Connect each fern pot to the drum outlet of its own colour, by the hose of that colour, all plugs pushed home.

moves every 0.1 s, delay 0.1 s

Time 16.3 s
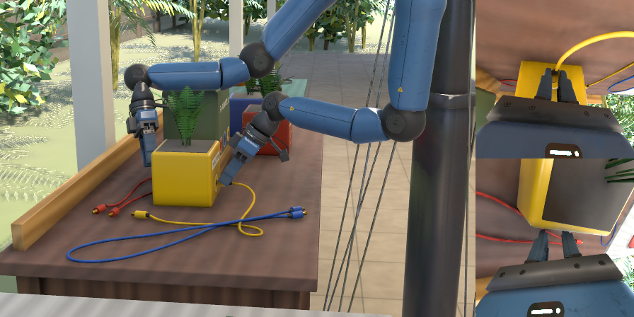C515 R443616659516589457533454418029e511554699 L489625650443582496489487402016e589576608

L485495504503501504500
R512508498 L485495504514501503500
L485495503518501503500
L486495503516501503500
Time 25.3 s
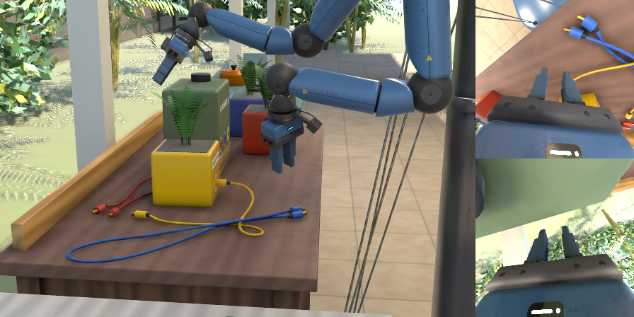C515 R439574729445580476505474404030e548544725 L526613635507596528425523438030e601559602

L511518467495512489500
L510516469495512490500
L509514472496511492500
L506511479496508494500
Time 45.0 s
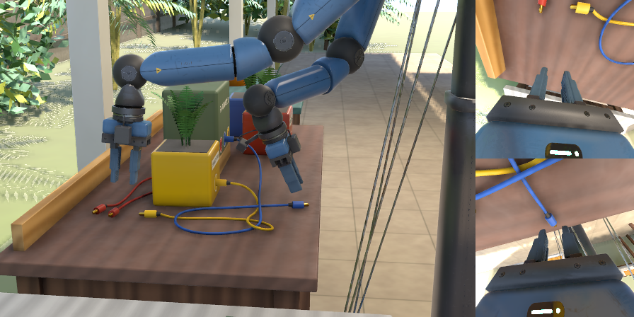C515 R535623633540592505505492600030e568550683 L438606590490599491599509492030e522532600

R500500500496490499500
R500500500
hold
hold
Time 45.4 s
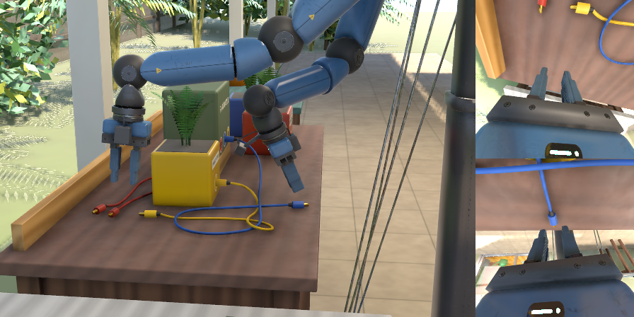C515 R535623633540592505488500599030e568550683 L438606590490599491599509492030e522532601

R500512500499500501500
R500524499499500502500
R499526499
R499521499
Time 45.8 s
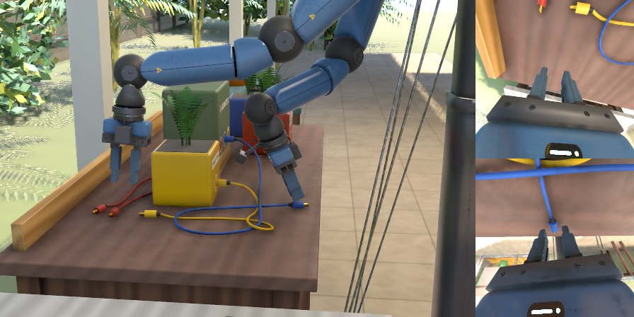C515 R535630633539592505487500599030e567549683 L438606590490599491599509492030e522532601

R500512500
hold
hold
R500499500500500501470
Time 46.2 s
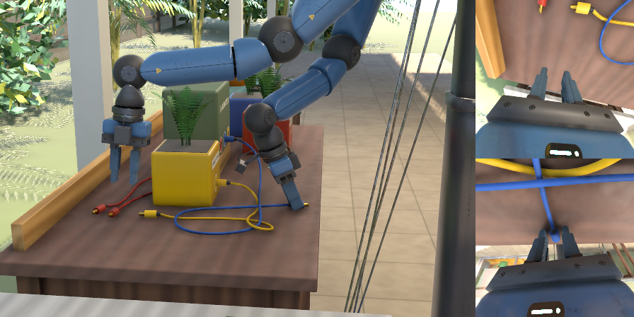C515 R535634633538592505488500599030e565548681 L438606590490599491599509492030e522532601

hold
hold
R500500500
hold
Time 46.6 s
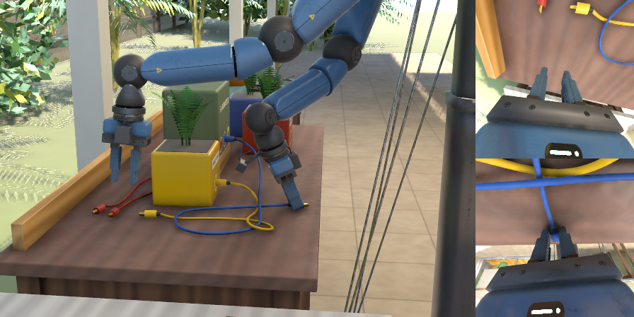C515 R535634633538593505488500599017e566548681 L438606590490599491599509492030e522532601

hold
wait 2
R502485499500505500500 L509500493502497496500
R504470500500511499500 L518500485505493493500
R509467502499515499500 L522499481507491492500
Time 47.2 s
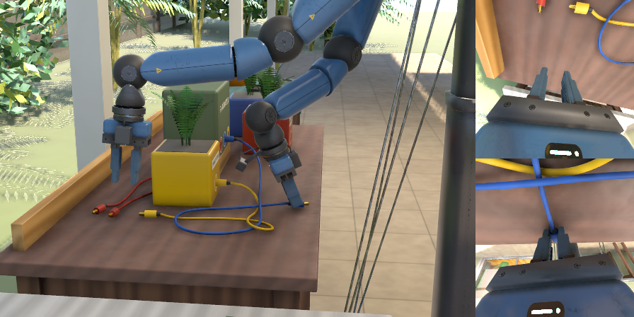C515 R535632633538593503491500600016e567549682 L439606589493599492600507493030e522532600

R515472502499517499500 L524499481507490491500
R519480502500518499500 L519499485506492493500
R520487503500518499500 L513500490504494495500
R521491504499518499500 L507500495
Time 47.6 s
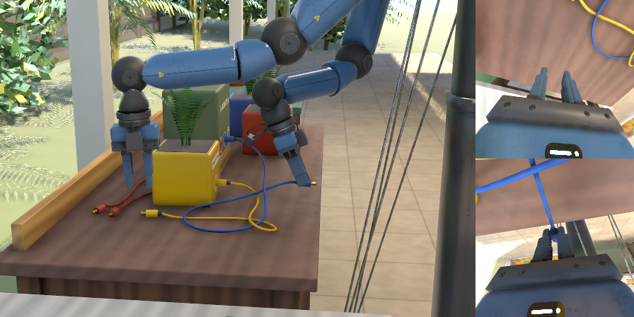C515 R540620633538592493515501599016e576555691 L449606582504600502600495507030e523532594

R521492504499518499500
R521492503499518500500
R521492503499518500500 L500499501500500500500
R521492504499519500500 L500499500
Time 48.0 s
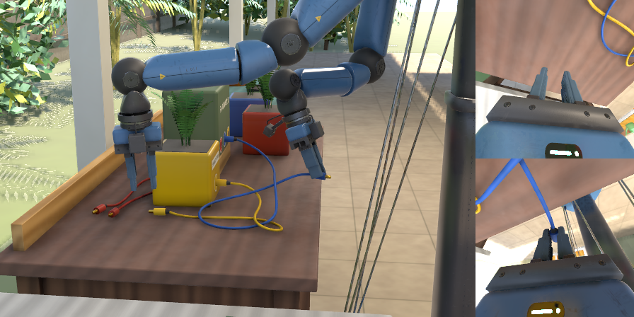C515 R549616635535592482542502591016e587559701 L450606580507600504599493510030e524532593

R521492504499519500500
R520492503499518500500 L500500500
R520492504499517499500
R518491504499517499500
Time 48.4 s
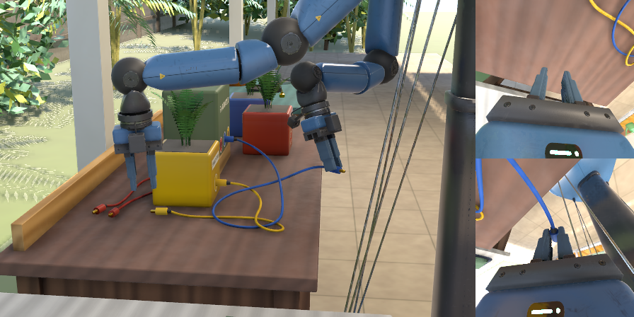C515 R558613637528592472566504575016e597560711 L450606580507600504599493510030e524532593

R516490503500516500500
R512492502500512500500
R508494502499508500500
R504497501
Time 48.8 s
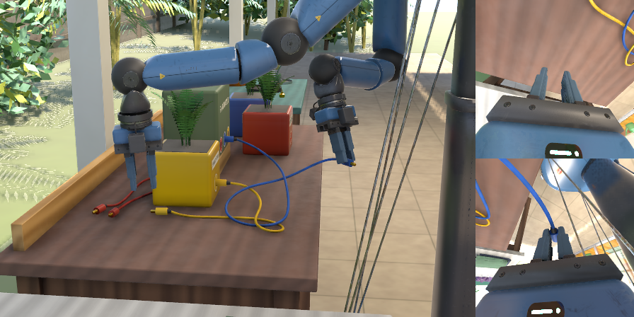C515 R565609638521592465581504559016e605560719 L450606580507600504599493510030e524532593

R502499500500501500500
R500500500
hold
hold
